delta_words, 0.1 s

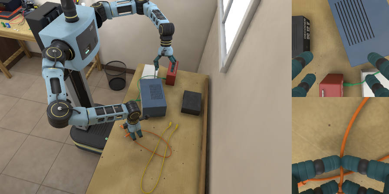R -48 926 511, 0 100 0, 43 0 -90, 0, tips 19 -6 110, 19 8 110, -19 9 109, -19 -10 109. L 127 738 844, 2 94 -35, -96 12 25, 75, tips 18 45 130, 19 -46 131, -19 -45 131, -19 46 130. Base. Camera 946, 2 77 64, 100 -2 0

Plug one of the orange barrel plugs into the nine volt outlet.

R up 6 away 3 cw 7 tipright 1t500503497i500495496m500497497r500503497 L right 0 close 10t500493491i500505494m500505493r500493491 B500500500
